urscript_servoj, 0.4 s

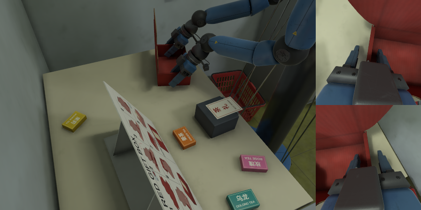R joints -1 -15 90 -2 -35 -5, 460 -210 837, 64 0 -77, 10 -99 8, 54. L joints -46 -3 79 -39 -59 67, 437 17 836, 63 13 -77, 10 -99 -8, 54. Torso joints 823. Base. Camera 468 855 1537, 3 -70 -72, -100 -4 0
servoj([-0.0251, -0.2676, 1.5750, -0.0326, -0.6135, -0.0832]) # right
rq_move(109) # right
servoj([-0.8097, -0.0596, 1.3783, -0.6870, -1.0225, 1.1615]) # left
rq_move(109) # left
set_torso([0.823])
set_base([0.000, 0.000, 0.0000])

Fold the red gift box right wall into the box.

servoj([0.0009, -0.2785, 1.6048, 0.0505, -0.6299, -0.1458]) # right
servoj([-0.8089, -0.0813, 1.4160, -0.6794, -1.0024, 1.1750]) # left
set_torso([0.824])
set_base([0.000, 0.000, -0.0002])
